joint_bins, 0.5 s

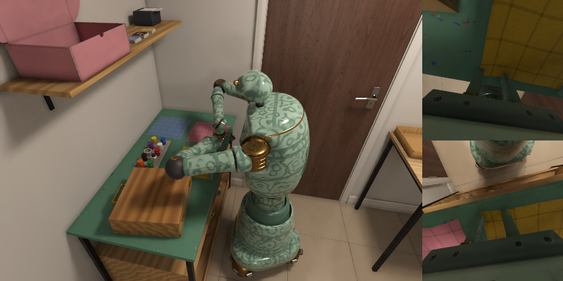R joints 104 31 -116 136 -132 86 -99, 326 -119 799, -1 -2 -100, -1 100 -2, 37. L joints 99 25 -109 131 101 -91 137, 326 74 803, -1 -1 -100, 2 -100 1, 37. Torso joints 235. Base. Camera 62 998 1750, 22 -77 -60, -97 -25 -2

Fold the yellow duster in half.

127 128 127 127 126 127 129 85 126 128 127 127 126 128 128 86 128 128 128 128
